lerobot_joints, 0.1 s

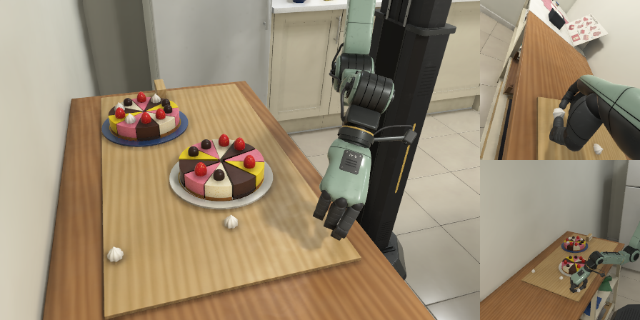R joints -63 23 88 -13 -75 3, 405 561 47, 14 -9 -99, 56 83 0, 9, tips 23 35 129, 24 75 131, 8 52 83, -14 49 73. Torso joints 692. Base. Camera 753 1066 579, -25 -80 -55, -96 29 1
{"j1.pos": -63.0, "j2.pos": 23.2, "j3.pos": 88.1, "j4.pos": -12.5, "j5.pos": -75.0, "j6.pos": 3.0, "grip.pos": 8, "thumb_x.pos": 22.8, "thumb_y.pos": 34.9, "thumb_z.pos": 128.7, "index_x.pos": 24.1, "index_y.pos": 74.5, "index_z.pos": 131.0, "middle_x.pos": 7.7, "middle_y.pos": 52.3, "middle_z.pos": 82.5, "ring_x.pos": -13.6, "ring_y.pos": 49.5, "ring_z.pos": 73.4, "t1.pos": 692.0, "forward.pos": 0.0, "left.pos": 0.0, "turn_left.pos": 0.0}

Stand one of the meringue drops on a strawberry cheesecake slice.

{"j1.pos": -62.9, "j2.pos": 22.9, "j3.pos": 89.3, "j4.pos": -13.0, "j5.pos": -76.1, "j6.pos": 3.6, "grip.pos": 6, "thumb_x.pos": 22.9, "thumb_y.pos": 36.2, "thumb_z.pos": 127.8, "index_x.pos": 24.6, "index_y.pos": 71.8, "index_z.pos": 130.0, "middle_x.pos": 7.7, "middle_y.pos": 52.3, "middle_z.pos": 82.4, "ring_x.pos": -13.6, "ring_y.pos": 49.5, "ring_z.pos": 73.3, "t1.pos": 692.1, "forward.pos": 0.0, "left.pos": 0.0, "turn_left.pos": 0.0}
